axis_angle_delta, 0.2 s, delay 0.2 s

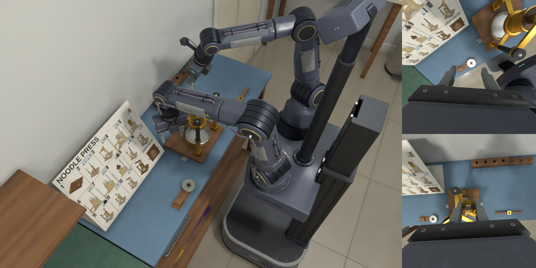R 474 33 1126, 34 1 -94, 2 -100 0, 29. L 420 278 1074, 0 0 -100, -61 -79 0, 60. Base. Camera -28 857 2077, 29 -51 -81, -87 -48 -1

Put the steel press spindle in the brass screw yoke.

right position: -4.5 4.5 2.2; rotation: 0.55 0.82 0.14 0.1; gripper: 0.0
left position: -2.2 4.4 -0.4; rotation: 0.00 0.01 1.00 35.1
